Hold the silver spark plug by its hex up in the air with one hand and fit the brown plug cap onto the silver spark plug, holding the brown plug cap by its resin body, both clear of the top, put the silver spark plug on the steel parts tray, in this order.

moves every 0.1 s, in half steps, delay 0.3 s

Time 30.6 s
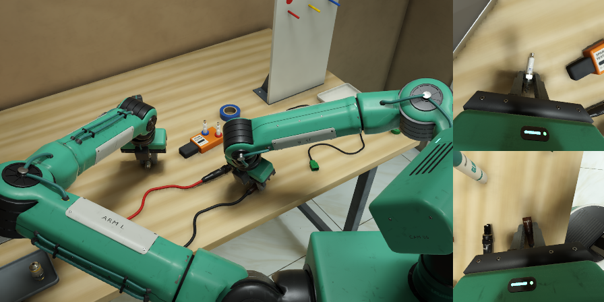C543 R520712452523594526575500434018e597635430 L450713474500595532600500501023e420637372

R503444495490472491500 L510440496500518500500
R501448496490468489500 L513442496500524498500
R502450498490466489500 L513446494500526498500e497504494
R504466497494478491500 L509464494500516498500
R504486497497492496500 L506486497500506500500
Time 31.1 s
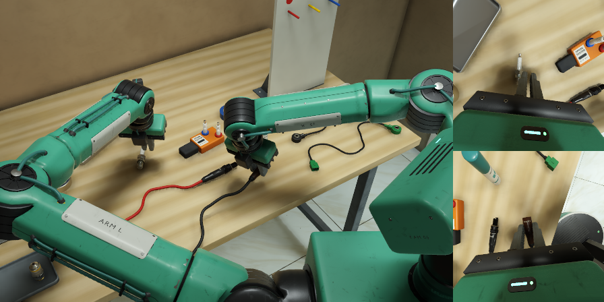C543 R520698451523594524586492450018e599630429 L452699473504595532599500489000e420634369

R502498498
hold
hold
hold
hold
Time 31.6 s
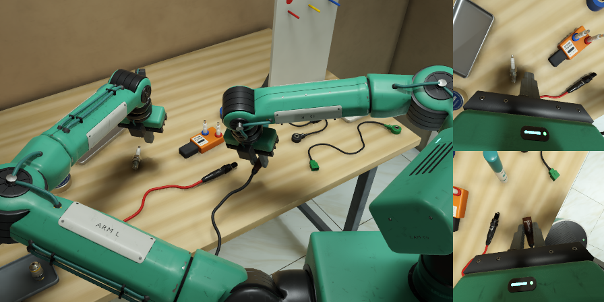C543 R520694451524594523591487460018e599628428 L453695473507595532598499481000e419635368

L488508498500494500540
L472522501500488500540
L458542501500482502530
L455556499500478502500
L469556499500482502500
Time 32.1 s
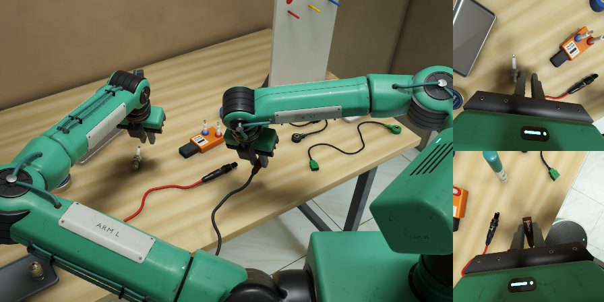C543 R520694451524594523591487460018e599628428 L450697473506595532599499485034e419635368

L484544499500488502500
L496534499500494500500
L500528498502496500500
L500520498
L499514496500498500500
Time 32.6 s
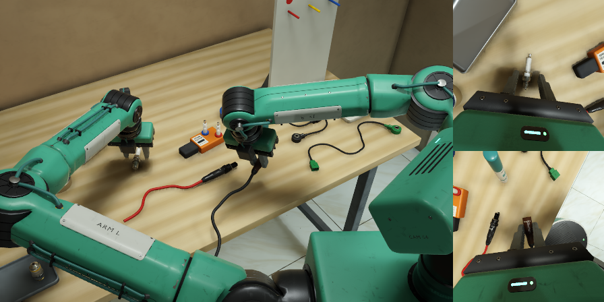C543 R520694451524594523590487460018e599628428 L443711474501595532600500499042e419638369

hold
hold
hold
hold
L502496500500500500460
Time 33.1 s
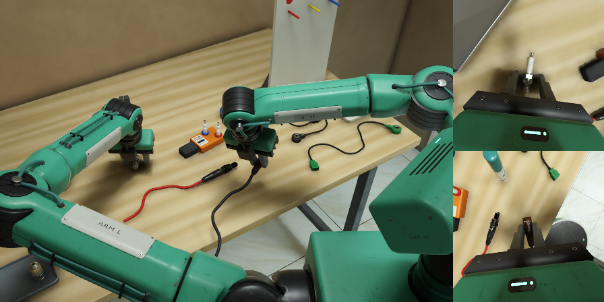C543 R520694451524594523590487460018e599628428 L442715474500595532600500500042e419639369

L502498500500500500460
L502498498500500502466
hold
hold
hold
hold
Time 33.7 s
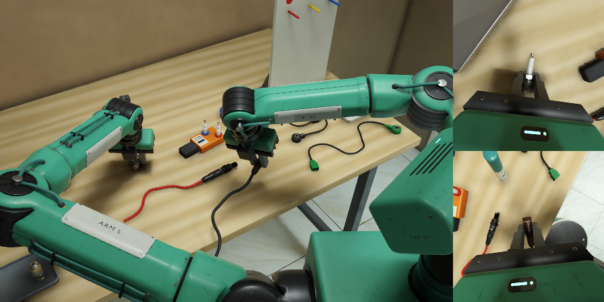C543 R520694451524594523590487460018e599628428 L442714474500595532600500500023e419639370

hold
L502496498
R502496498500494498500 L502484498
R504494497497488496500 L504468497
R505490495497482492500 L506450497500504500500
R506488497496476490500 L508438497500510498500
R503486495496472487500 L512432496500520498500e499498492
R505484495495468485500 L515432495500528498500
R505484495495466485500 L521434492500530498500
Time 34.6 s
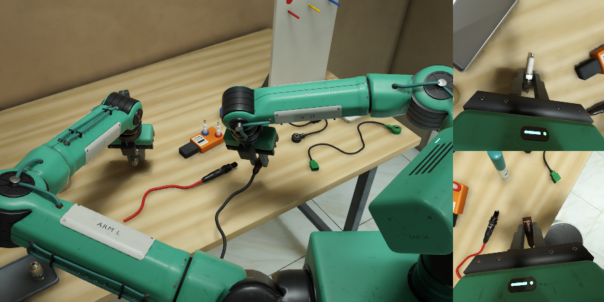C543 R521693451525594524594482469018e599627428 L443707474500595532600500498023e418637368

R506482499497464484500 L525436492500532498500
R506482499500464486500 L527442491500532498500
R504482497500464486500 L529448491500532498500
R504480497500466486500 L531452489498532498500
R504480497501466484500 L534454486498532498500
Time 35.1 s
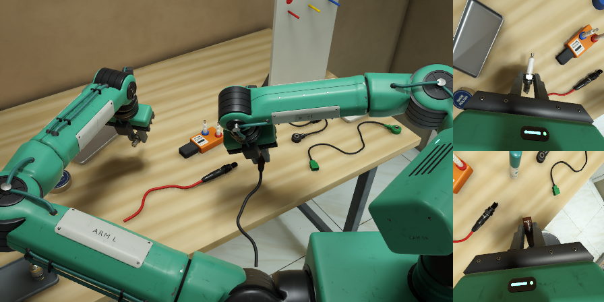C543 R521690451530591530595469500018e597625426 L447691472511595531596498472023e418635366

R504480499504466485500 L536460486500530498500
R504480499504464487500 L538462484500532498500
R504478499504464487500 L540466483498532498500
R502476500506464487500 L542468485498532498500
R502476498506464487500 L544472483498532498500
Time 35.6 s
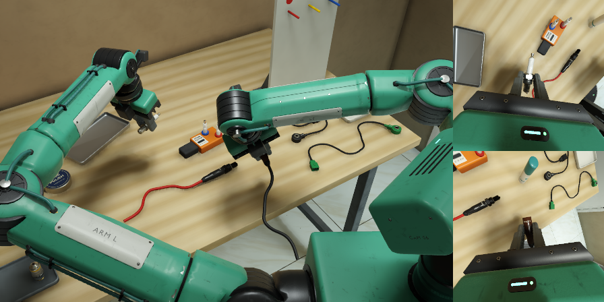C543 R522685451530586541585456529018e598621424 L455679469520595526584497446023e419633366

R502476498508464488500 L543474481500532498500
R500478498509464490500 L545478480500532498500
R500476498509464490500 L548478482498532498500
R500476500509464490500 L550482482498532498500
R500478500509464492500 L549484480498532498500e507496517
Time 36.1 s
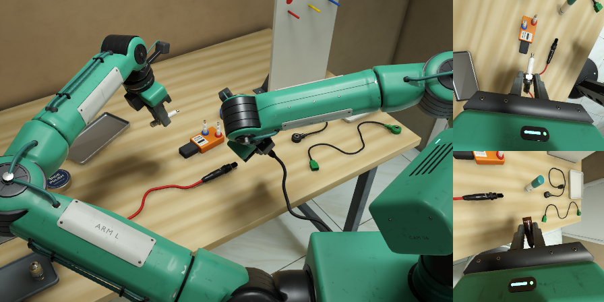C543 R522680451525581553567446550018e600616423 L465673465527595518566495425023e421630368

R500476498509464492500 L549486478498532500500e507498519
R499476496509464492500 L549486478498532500500e509492519
R497476496509464494500 L549488478498532498500
R498476498512464496500 L549490480498530498500
R498476498510464496500 L549492480498530498500
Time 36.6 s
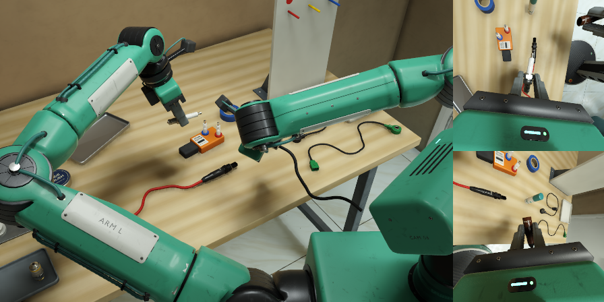C543 R521674451509574567540436565018e607610422 L478668459532595506538493408023e424627373

R497476496510462498500 L549492480498532498500
R497478496508466499500 L543492481500530500500
R497482496506470499500 L539492481500526500500
R497486496504476499500 L532494485498520500500
R499488496504480501500 L524496488498516500500
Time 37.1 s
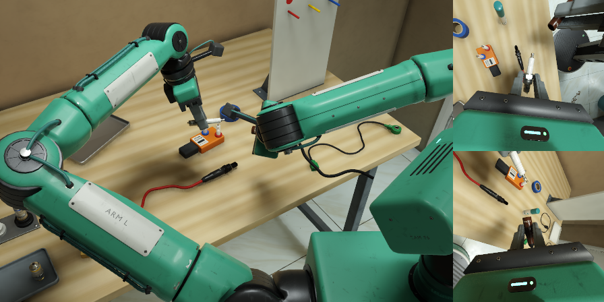C543 R520668451490568573517429568018e615606422 L489667454533594496513491401023e426624377

R501492496 L513496494
hold
hold
L502498498
hold
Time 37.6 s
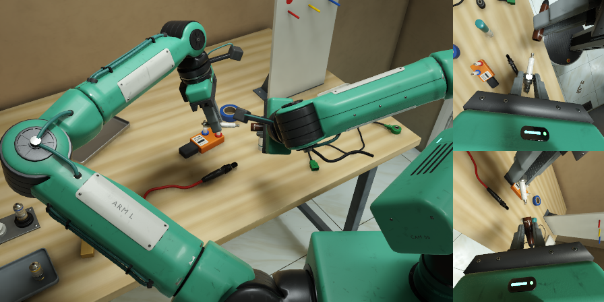C543 R519665450475565572503426567018e622606423 L496666451531594490496491401023e429622380

hold
hold
hold
R487498504501490504500
R473500509501484508500
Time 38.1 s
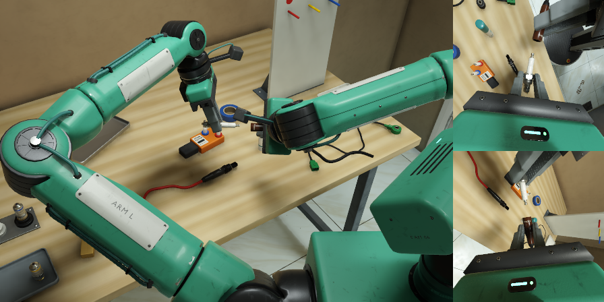C543 R519665450475565572504426567018e622606423 L496666451532594490496491401023e429622380

R475500506499488508500
R480498501503496504500 L502498498498500498500
R477496498516498501500 L501496496486500498500
R473496498530500499500 L501498496470500501500
R471496499538500500500 L504498497462500502500
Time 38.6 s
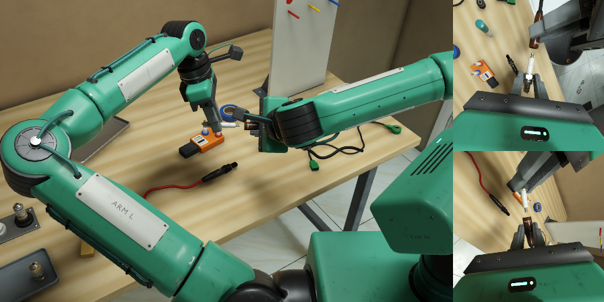C543 R515666452467563570502426568018e623608425 L496666451532594490496491401023e429622380

R467496499538500500500 L504498497462500502500
R467496499538500500500 L503498495464500500500
R469496499535500500500 L503498495467500499500
R477498498508500501500 L502498498494500501500
R481498497478498502500 L508498499522502500500
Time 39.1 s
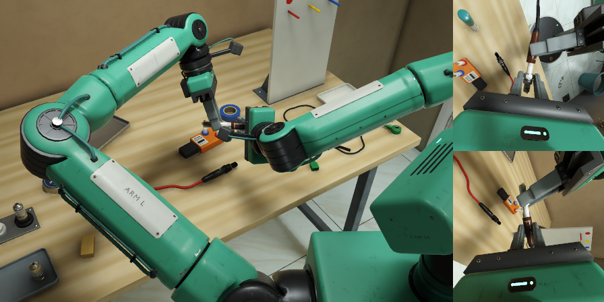C543 R506665452467541585501410544018e607606419 L496666451531588463496463407023e437620391

R485496494464496502500 L512494496538500498500
R489498494462496502500 L512494496540500495500e467514459
R489500496460498503500 L510496498540500495500e464520455
R492498499460498503500 L508498501540502497500
R493498497460498503500 L508498499538502498500
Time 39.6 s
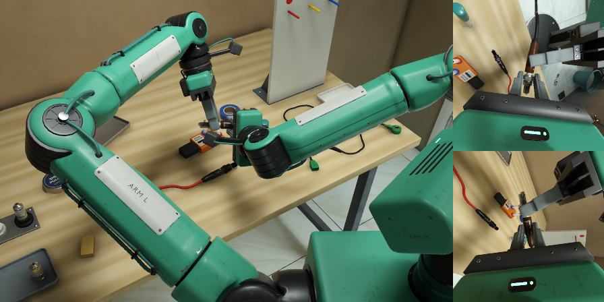C543 R502665453469544584501412547018e606607419 L495666451530590467496467406023e435619388

R493498497466496504500 L510496498534502496500
R493498497492496503500 L510496496508500497500
R494496499521498503500 L510496496479502497500
R494498499535498502500 L512498496465502498500
R494498499537498502500 L511498494463500498500
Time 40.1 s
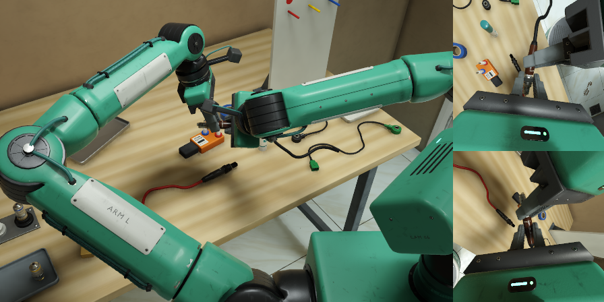C543 R501665452468570564502433574018e611612424 L495666451531595499496500400020e427624376

R493496497539496502500 L513498494463500498500
R491496497539496502500 L513496494463500498500
R491496497538498500500 L513498494461500498500
R491496497533498501500e467502487 L511498494467498497500
R491496495506496501500 L512498496493498497500
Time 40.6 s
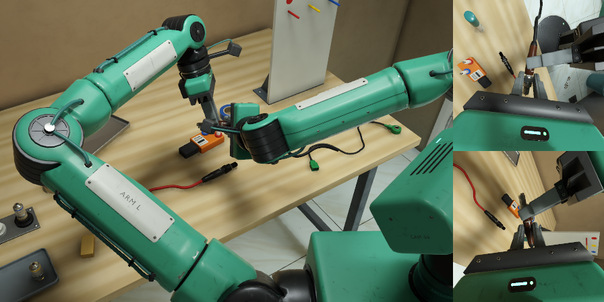C543 R501665453468547583501413549018e604606418 L495666451530590470496470405020e435620388

R493498495478496502500 L512498498522500498500
R493496495464496504500 L512496496538500498500
R491496495462496504500 L510496498540500497500e466516457
R491498497460498503500 L510498498540502495500
R491500497462498504500 L510498500536502496500
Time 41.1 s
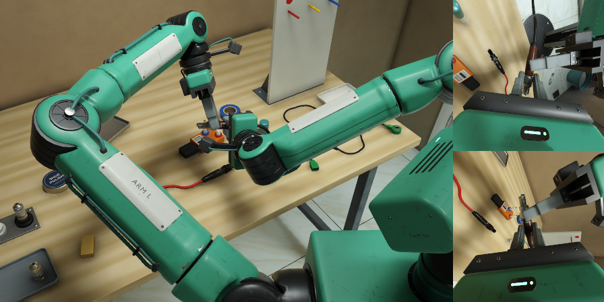C543 R500665453469539587500409541018e602606418 L495666451530587461496460408020e437619390

R497498496476496504500 L510498498524502496500
R506496497
R514498498
R520498499
R518498499 L504496497502500500500
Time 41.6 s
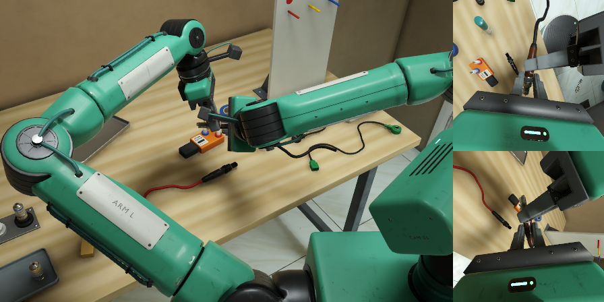C543 R500665452468563571501426567018e609610422 L496666451531595489496490401020e429622380

R514498498498502500500 L498496498
hold
hold
R502498498500500500500
hold
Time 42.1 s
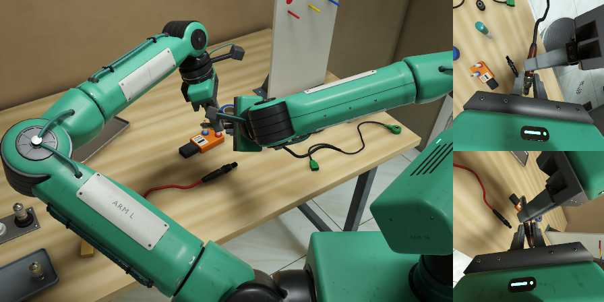C543 R502665452466563570501426567018e611610423 L497666451532594490495490401020e429622380

hold
hold
R502498498500500500500
hold
R504498497
hold
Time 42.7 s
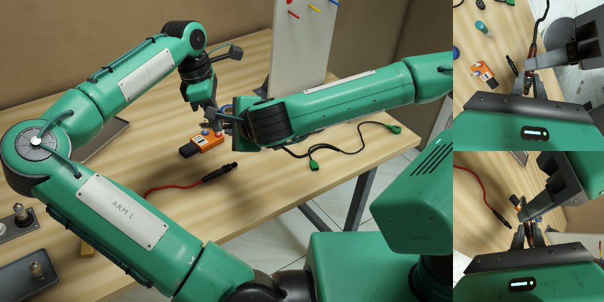C543 R501665452466562570501426567018e611610423 L497666451532594490496491401020e429622380

R506498497500500500524
hold
hold
hold
hold
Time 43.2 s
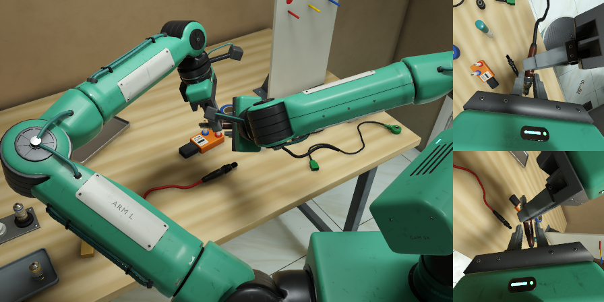C543 R501665452465562570501425567037e611610423 L496666451532594490496491401020e429622380

R510488488498502500500
R524476476
R530464462500502498500 L491494495
R529456455 L475490496
R523458454500500500500 L451486498
R518468463 L433484499
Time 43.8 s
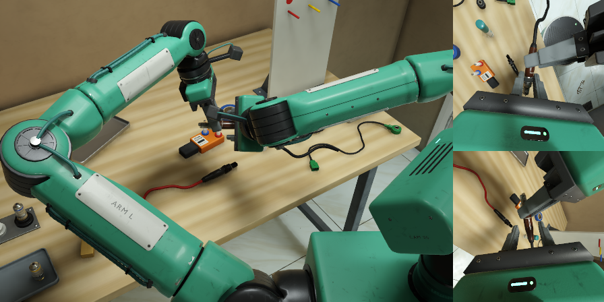C543 R504662449466563570502426567042e614606422 L496666451532594490496491401020e429622379

R512480478 L417482504
R507490491 L406482508
L401486513500492500500
L398488521500478502500
L401492527503468504500e490516491
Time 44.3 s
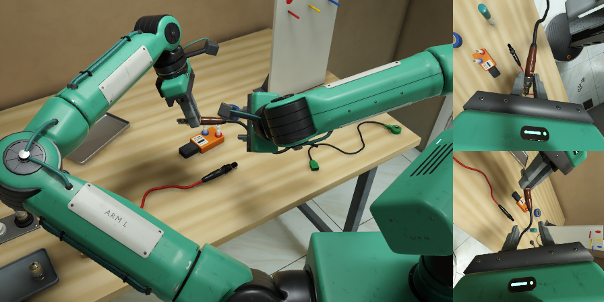C543 R509654440466563570502426567042e617601419 L479662452532594490495491400020e425626374

L402496531503464504500
L406504534503464504500
L411510539503464504500
L418514542503462504500
L422520543503462504500
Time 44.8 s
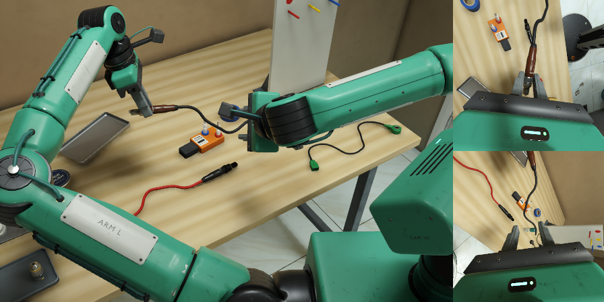C543 R509654440467563570501426567042e617601419 L455661459533594498516492402020e422629371

L426526545505464503500
L433532546505464503500
L437538545503462504500
L442544544503462506500
L450550543503464506500
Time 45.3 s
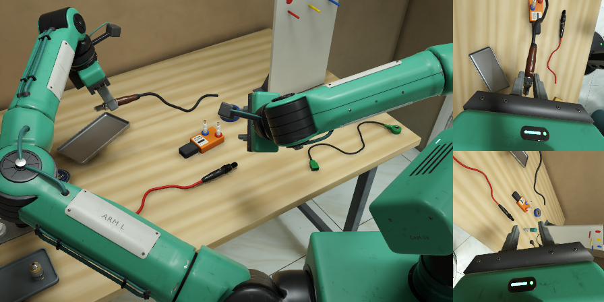C543 R509654440467563570501426567042e617601419 L431667472530595511550494414020e424630376

L454556540503464504500
L460562539503462504500
L465568536503464504500e512514535
L470574529503464504500e511512529
L476580524503462504500e511512527
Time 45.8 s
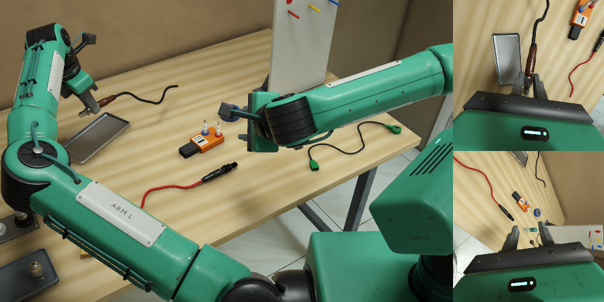C543 R509654440467563570501426567042e617601419 L416681484522595521576496436020e426633383

L485578519503466504500e510510523
L490572514501472504500e508518521
L495558507501478504500e503520516
L498546502500482502500e502518512
L500530500502488502500e501510508
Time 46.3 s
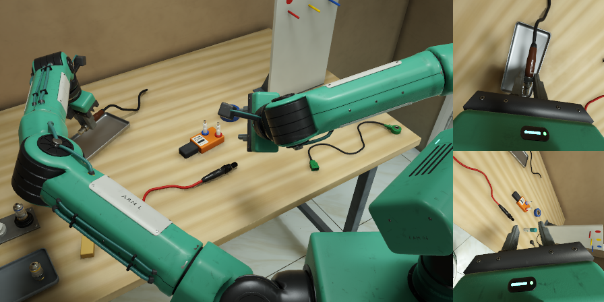C543 R509654440467563570501426567042e617601419 L409700491513596526592498461020e428635388

L502518498500492502500
L504506497
L504500497
hold
hold
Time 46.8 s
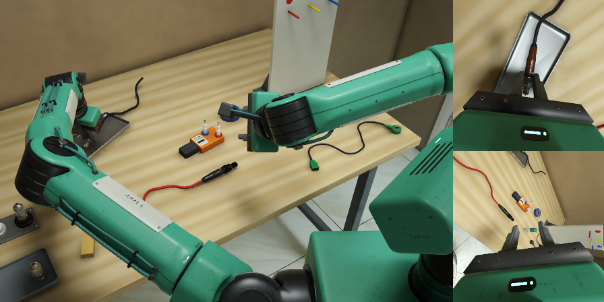C543 R509654440467563570501426567042e617601419 L408712492507596528597500475020e428638389

hold
hold
hold
L501496496
hold
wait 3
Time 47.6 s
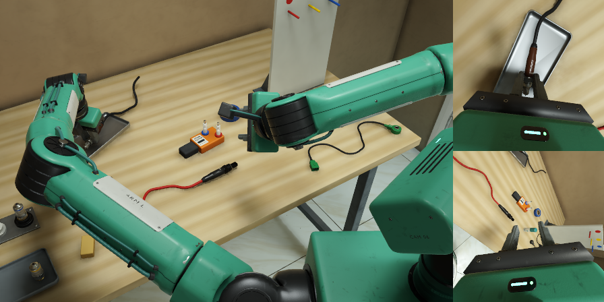C543 R509654440467563570501426567042e617601419 L408712492507596528597500475020e428638389

L502496498500500500522
hold
hold
hold
L502494498
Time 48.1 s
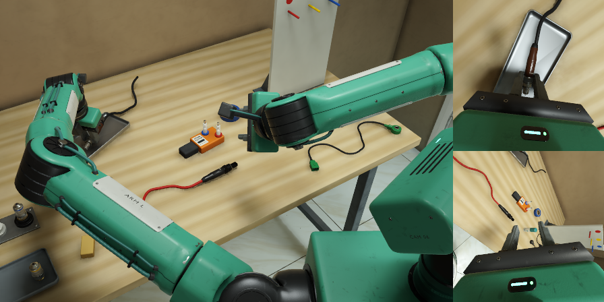C543 R509654440467563570501426567042e617601419 L408712492507596528597500475042e428638389

L502480498
L503460495
L510436488
L515420479
L518414475
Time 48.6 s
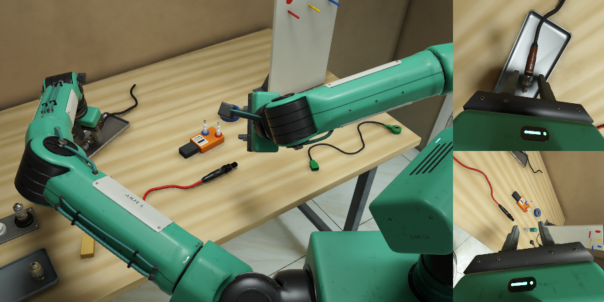C543 R509654440467563570501426567042e617601419 L408710492507596528597500475042e428637388

L518420475500498500500
L511450484
L505480493
hold
hold
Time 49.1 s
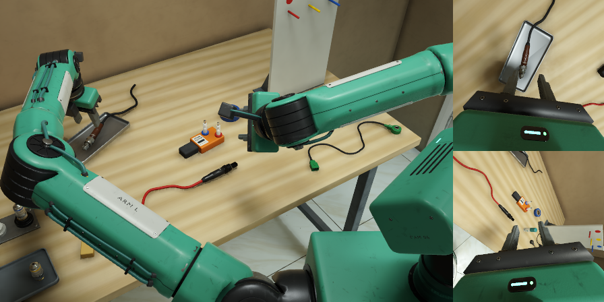C543 R509654440467563570502426567042e617601419 L412690487507596528597500476042e426629381

hold
hold
hold
hold
hold
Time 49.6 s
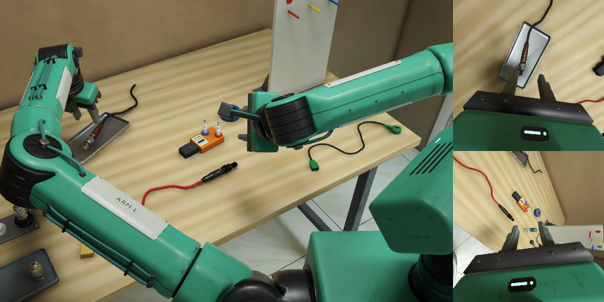C543 R509654440467563570501426567042e617601419 L411690487507596528597500476042e426629381

hold
hold
hold
hold
hold
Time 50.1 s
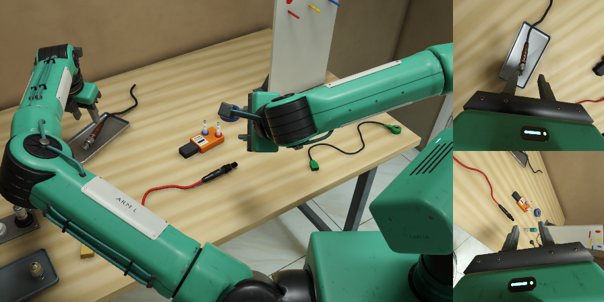C543 R509654440467563570501426567042e617601419 L411690487507596528597500476042e426629381

hold
hold
hold
hold
hold
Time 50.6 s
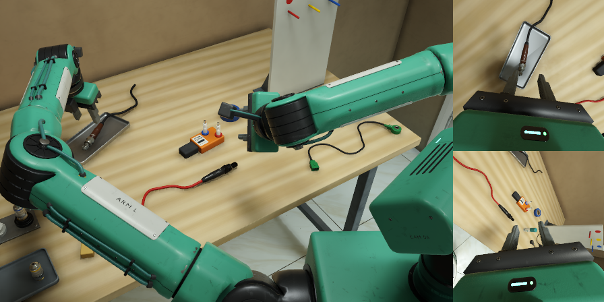C543 R509654440467563570501426567042e617601419 L411690487507596528597500476042e426629381

done
